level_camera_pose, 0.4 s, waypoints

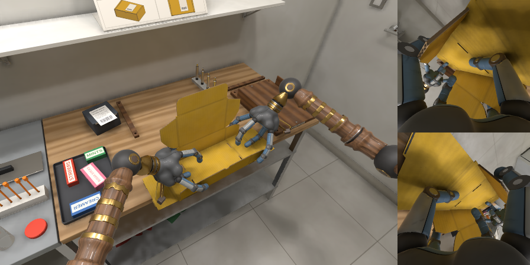R 214 722 647, -54 77 -34, -65 -64 -40, 52, tips 0 -28 177, 99 0 179, 0 43 179, -100 0 179. L -5 717 508, 66 63 40, -54 77 -33, 54, tips 0 31 177, 88 1 178, 0 -42 179, -94 -3 178. Base. Camera 1607, 2 72 70, 100 -3 0
R554681412446577466435436460052t500500500i500500500m500500500r500500500 L499679377566563540446577467054t500500500i500500500m500500500r500500500 B500500500

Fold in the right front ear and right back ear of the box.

R553682411445576466435435460077t500475507i477499503r523500503 L499680377566563540446577467065t500511504i489500501r509500501 B501500500
